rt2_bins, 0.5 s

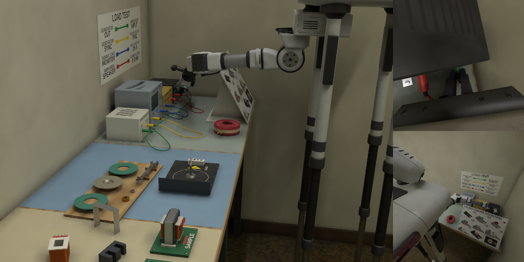R 776 -514 48, 38 -54 -75, -2 -82 58, 11. Base. Camera 314 1821 640, 15 -93 -33, -99 -16 1

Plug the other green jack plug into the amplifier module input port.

0 139 127 128 128 128 128 255 127 128 128
